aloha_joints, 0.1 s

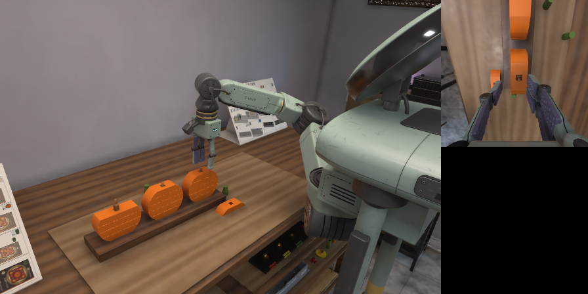R joints 53 111 -67 106 -63 105 -28, 649 38 180, 0 0 -100, 100 -3 0, 46. Torso joints 590. Base. Camera -34 686 654, 63 -66 -41, -71 -71 6
[0.927, 1.932, -1.170, 1.844, -1.098, 1.829, -0.484, 0.39, 0.590, 0.000, 0.000, 0.000]

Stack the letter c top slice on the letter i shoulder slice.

[1.077, 1.902, -1.094, 1.993, -1.055, 1.837, -0.452, 0.39, 0.589, 0.000, 0.000, 0.000]
